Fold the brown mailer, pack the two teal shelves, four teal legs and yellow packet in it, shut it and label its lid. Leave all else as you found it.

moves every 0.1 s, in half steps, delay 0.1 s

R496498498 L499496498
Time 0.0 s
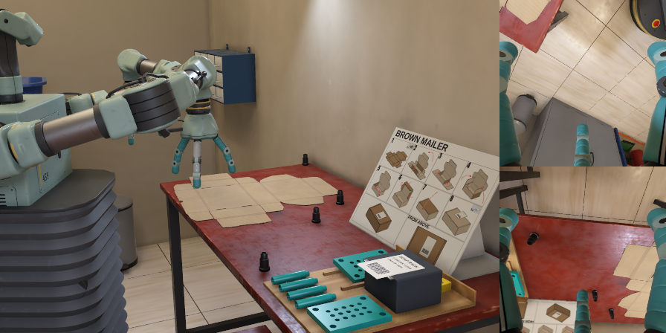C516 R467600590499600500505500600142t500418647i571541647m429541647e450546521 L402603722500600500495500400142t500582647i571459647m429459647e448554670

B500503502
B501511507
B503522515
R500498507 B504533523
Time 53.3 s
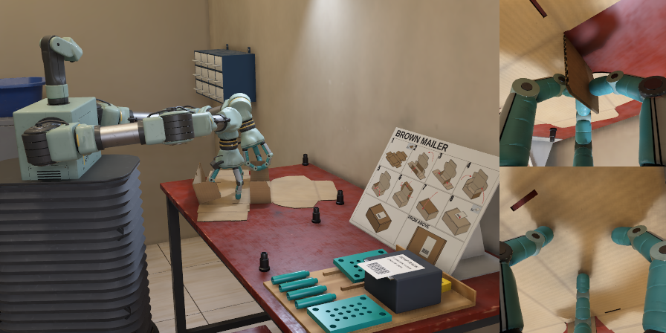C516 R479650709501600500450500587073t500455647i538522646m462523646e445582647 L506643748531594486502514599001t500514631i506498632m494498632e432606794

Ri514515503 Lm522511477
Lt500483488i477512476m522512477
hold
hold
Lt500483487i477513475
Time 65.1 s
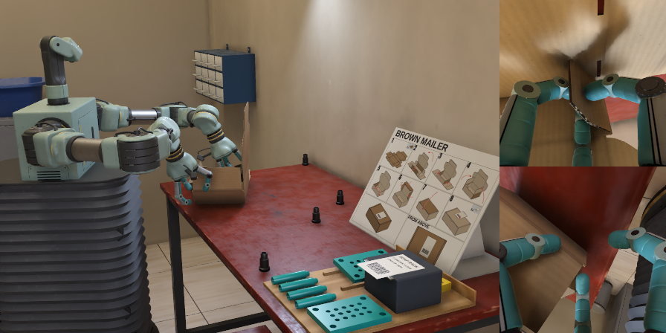C516 R452640678532588535405531506060t500464638i534520641m466519640e431585588 L484647744542591503469511594000t500511628i504496633m494496632e426603803

R469486550487500478500
R484488551484496477500
R505492541485494483500
R526494529487490489500t500504498i499499498m501500499
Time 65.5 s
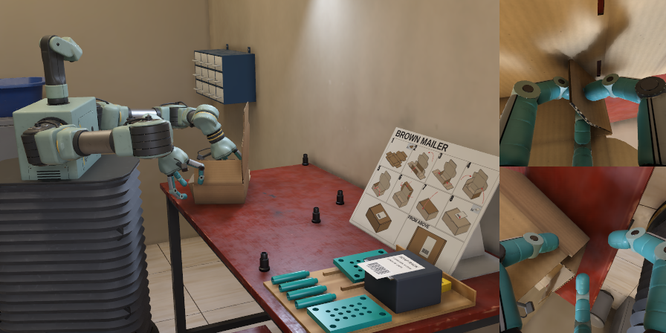C516 R448638685542586529410543504061t500463639i534520641m467519640e436579598 L484647744542591503469511594000t500511628i504496633m494496632e426603803

R534494522488482491500t500503499
R534494522486472492500t500500499i497499496m500499500
R525498523483466491500t500499502i496498500m503497500
R517502525481464491500t500502501i490494498m510493497
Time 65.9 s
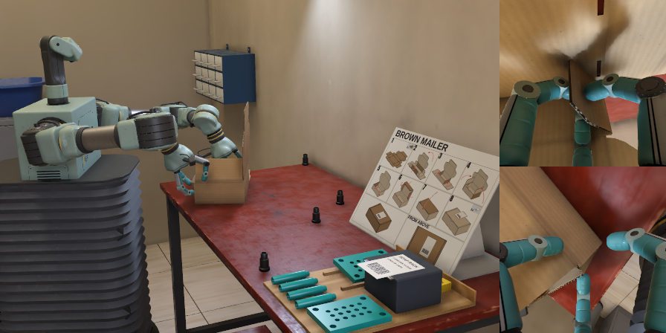C516 R454637688543586527413547488052t500472634i531518638m467520640e439575605 L484647744542591503469511594000t500511628i503496633m494496632e425603803

R512506525482468492500t500504500i484491495m519488492
R508508521485474495500t500507498i483490493m519488491
R505510516490484499500t500504499i490495494m515489491
Rt500503497i499499494m511491489
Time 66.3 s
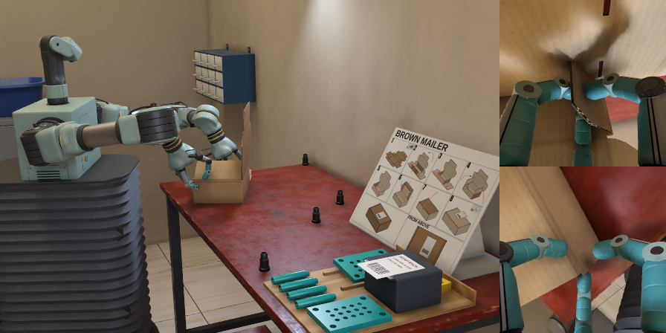C516 R455637690543587526417549472035t500474633i516509633m473518638e439573607 L484647744542591503469511594000t500512629i503496632m493497632e425603803

Rt500498498i507504498m506494492
Rt500497500i509505501m504495494
Rt500496502m503495497
Ri505503502m502496498
